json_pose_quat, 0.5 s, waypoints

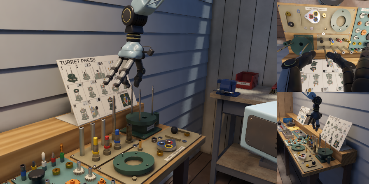R 809 136 277, -3 6 -100, -38 92 6, 32, tips 0 -34 175, 30 122 159, 0 21 176, -30 122 159. Camera -99 604 488, 85 -47 -24, -48 -88 2
{"arm": {"position": [0.809, 0.136, 0.277], "rotation": [0.009, 0.195, -0.980, -0.031], "gripper": 0.032, "thumb": [0.000, -0.034, 0.175], "index": [0.030, 0.122, 0.159], "middle": [0.000, 0.021, 0.176], "ring": [-0.030, 0.122, 0.159]}}

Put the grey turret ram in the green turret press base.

{"arm": {"position": [0.811, 0.143, 0.131], "rotation": [0.006, 0.200, -0.979, -0.033], "gripper": 0.038, "thumb": [0.000, -0.032, 0.175], "index": [0.030, 0.126, 0.155], "middle": [0.000, 0.030, 0.178], "ring": [-0.030, 0.126, 0.155]}}
